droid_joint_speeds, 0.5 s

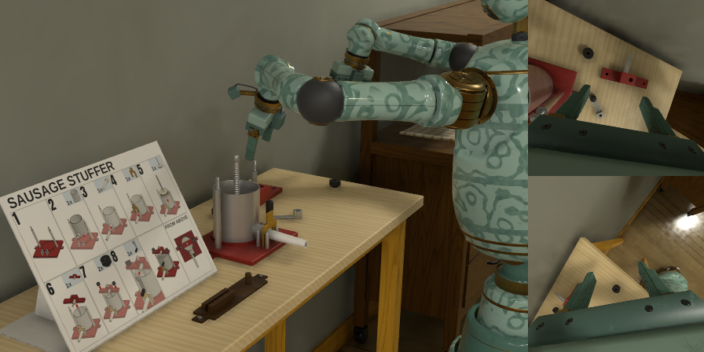R joints 92 11 -71 63 -144 109 38, 630 -51 196, 23 13 -96, -39 -90 -21, 71. L joints 111 72 -103 105 -114 77 34, 526 374 180, 39 -13 -91, 33 -91 27, 84. Torso joints 330. Base. Camera -858 1684 727, 69 -66 -31, -69 -72 0

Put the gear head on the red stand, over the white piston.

[0.00, 0.00, 0.00, 0.01, 0.00, 0.00, 0.00, 0.35, -0.24, -0.89, -0.23, -0.83, 0.11, 0.14, -0.13, 0.24, -0.001, 0.000, 0.000, 0.000]
